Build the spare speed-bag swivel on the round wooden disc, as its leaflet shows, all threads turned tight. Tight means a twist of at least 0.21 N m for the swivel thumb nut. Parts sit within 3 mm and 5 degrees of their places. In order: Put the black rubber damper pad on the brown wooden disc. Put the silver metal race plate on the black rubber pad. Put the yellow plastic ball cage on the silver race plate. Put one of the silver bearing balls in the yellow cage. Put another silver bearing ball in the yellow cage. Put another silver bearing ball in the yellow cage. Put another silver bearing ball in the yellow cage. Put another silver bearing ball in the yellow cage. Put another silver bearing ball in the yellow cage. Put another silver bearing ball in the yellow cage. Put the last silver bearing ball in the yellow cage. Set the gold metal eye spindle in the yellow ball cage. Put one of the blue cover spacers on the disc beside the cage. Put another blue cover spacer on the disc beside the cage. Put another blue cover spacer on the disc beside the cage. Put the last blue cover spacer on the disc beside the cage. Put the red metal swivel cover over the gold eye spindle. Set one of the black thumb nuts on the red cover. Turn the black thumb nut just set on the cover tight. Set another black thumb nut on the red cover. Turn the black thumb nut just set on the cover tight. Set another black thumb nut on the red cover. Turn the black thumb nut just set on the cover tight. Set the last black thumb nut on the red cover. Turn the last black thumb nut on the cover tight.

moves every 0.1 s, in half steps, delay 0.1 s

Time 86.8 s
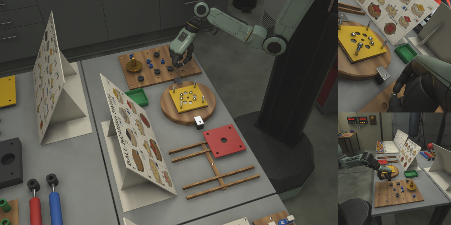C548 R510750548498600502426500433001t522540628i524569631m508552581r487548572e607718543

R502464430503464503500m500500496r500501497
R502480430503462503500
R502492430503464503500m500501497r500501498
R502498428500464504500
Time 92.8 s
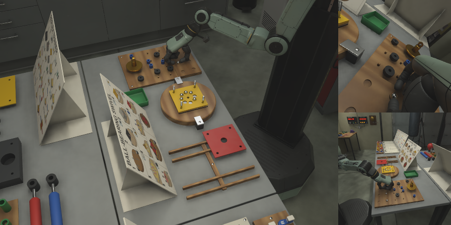C548 R505766568500600500402500479010t522536628i523577631m508552590r487549580e611719544

Rt500501500i500498500
Rt500504500i500495500
hold
Ri500495500
Rt500497500i500495500
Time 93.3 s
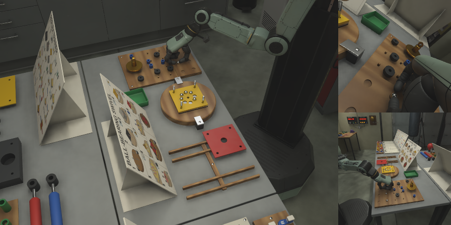C548 R505766568500600500402500479005t522538628i524572631m508552590r487549580e611719543

Ri500495500
R500500500i500495500
Ri500495500
Ri501495500
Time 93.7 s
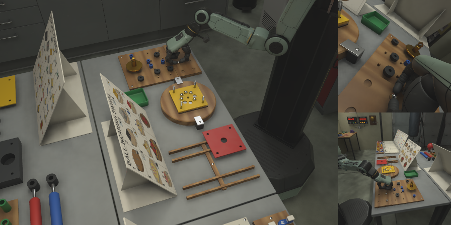C548 R505766568500600500402500479005t522535628i525567631m508552590r487549580e611719543

Rt500501500i500499499
Rt501504499i501498498m500500498r500500498
Rt501506498i501497497m500499496r500500496
R500496500i501496498
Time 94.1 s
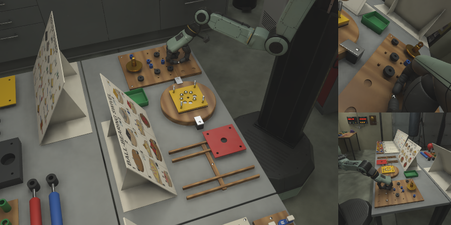C548 R505766568500600500402500479003t522537628i525566630m508552588r487549578e611719543

R500482500t500506498i501493497m500500496r500500496
R499464497502502501500m500500496r500500497
R501438487500506500500m500500496r500500497
R505420472500510500500m500500496r500501497
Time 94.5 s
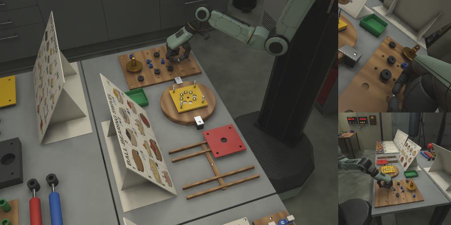C548 R505758566500600500402500481002t522538629i525566631m508552583r487549573e611719543

R510428446500518500500
R514448420500526500500m500500496r500501497
R515470407500532500500
R515488407498532499500m500501497r500501497
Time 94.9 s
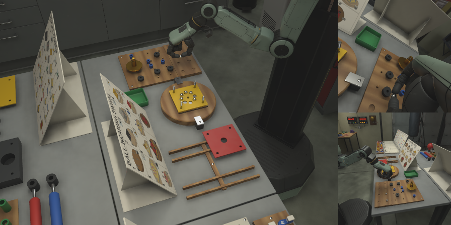C548 R507746551499600501400499500002t522538629i525566631m508552578r487550570e616720538

R513496411498530499500
R515500413500530500500
R515500413498530499500m500501499r499501499
R515500413498530499500
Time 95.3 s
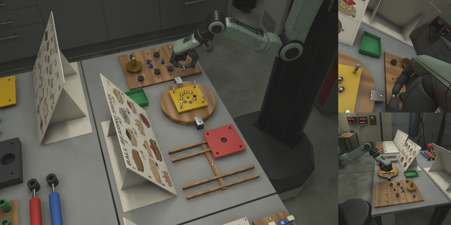C548 R511745531500600500403500524003t522538629i525566631m508553577r487551568e621720536

R513500413498530499500
R513500411498530499500
R515500407498532499500
R514504409499532497500
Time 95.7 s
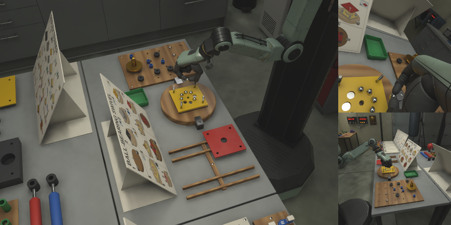C548 R514745511499600500412499547003t522538629i525566631m508554576r486552567e616720532

R513512413499530497500
R510530435499520497500
R504548467501510498500
R502552490498504499500
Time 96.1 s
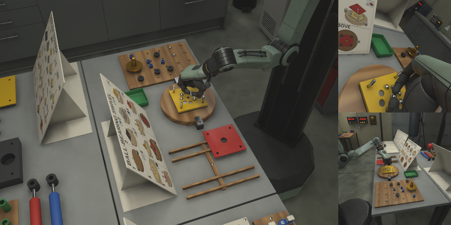C548 R516752496500600501421499561003t522538629i525566631m508554576r486552567e611719527

R501544498
R500528500
R500510500
hold
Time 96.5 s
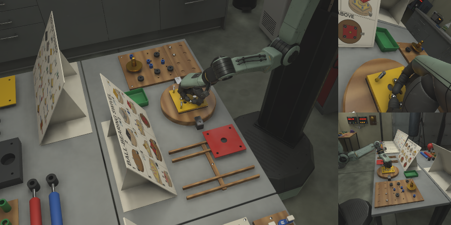C548 R516758496500600500421500561003t522538629i525566631m508554576r486552567e613719527

hold
Rt501504498i501496498
Rt500501500i500499500
Rt500499500i500501500
hold
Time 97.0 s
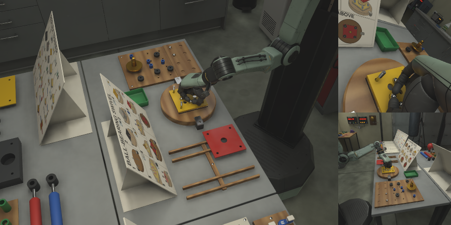C548 R516758496500600500421500561003t522538629i525566632m508554576r486552567e613719527

Rt500498500i500501500
Ri500502500
Rt500496500i499505500m500500501r500499501
Rt500495500i499510499m500499506r500498505
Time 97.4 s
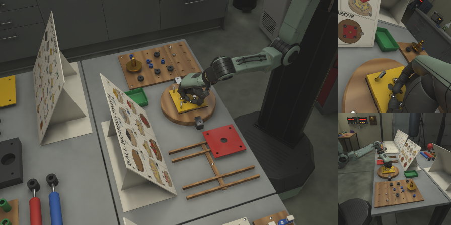C548 R516758496500600500421500561006t522535629i525568631m508554576r486552567e613719528

Rt500497500m500498509r500499506
Rt500501500i499506500m500498509r501499506
R500496500t500503500i499504500m500500507r501499506
R500476500t500503500m500501505r501499506
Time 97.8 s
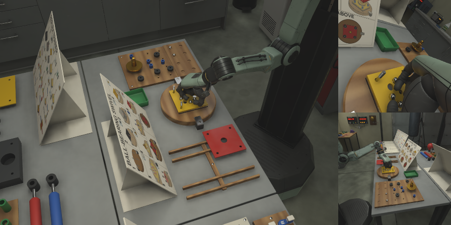C548 R516758496500600500421500561012t522533629i524577631m508551585r486550574e613719527

R499454508502498501500t500502500i499500500
R494440532502490501500i500499500
R489444556500482500500
R486468580500476500500i500499500
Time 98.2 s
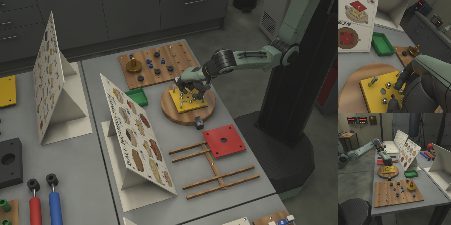C548 R515747501500600500418500557011t522535629i523578631m508552589r487549579e613719529

R483492594500472500500
R482500596500470500500
R483500592500470500500
R484500590502470501500
